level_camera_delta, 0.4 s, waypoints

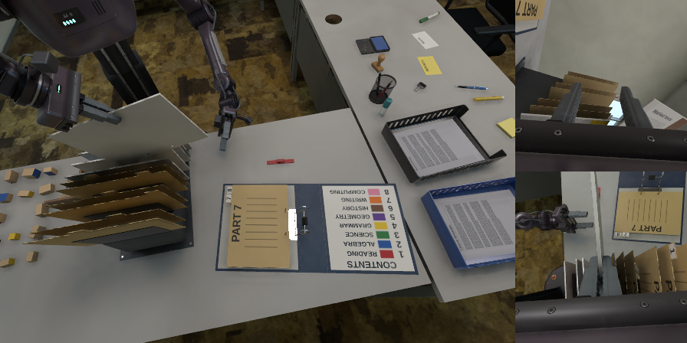R -335 403 349, 52 83 21, 17 13 -98, 4. L -154 700 476, -1 -16 -99, 32 -93 15, 49. Base. Camera 1616, -5 89 46, 100 5 0

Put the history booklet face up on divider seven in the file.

R607434505501514488496 L510410568482472516477 B500500500
